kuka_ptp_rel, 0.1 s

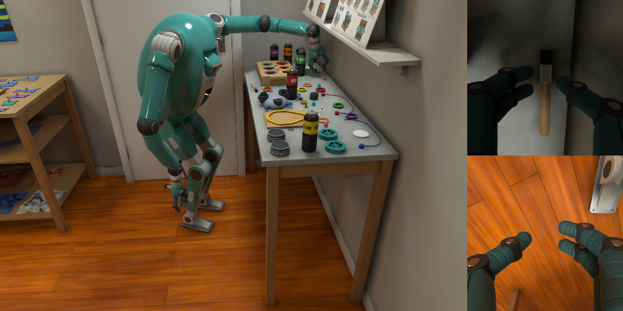R joints 10 36 -69 64 3 -27 -18, 41 -311 327, -1 -1 -100, -1 100 -1, 30, tips 0 -24 145, 12 23 147, -12 23 147. L joints 81 70 -59 74 -114 82 44, 620 457 859, 20 29 -94, 91 30 28, 25, tips 0 22 146, 12 -21 147, -12 -21 146. Torso joints 426. Base. Camera 785 -1496 1435, -30 81 -51, 95 32 -4

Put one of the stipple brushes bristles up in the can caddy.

R: GRIP(29.2)
L: PTP_REL {A1 -0.86, A2 0.17, A3 1.05, A4 -1.39, A5 2.35, A6 -1.42, A7 -2.09}
L: GRIP(25.8)
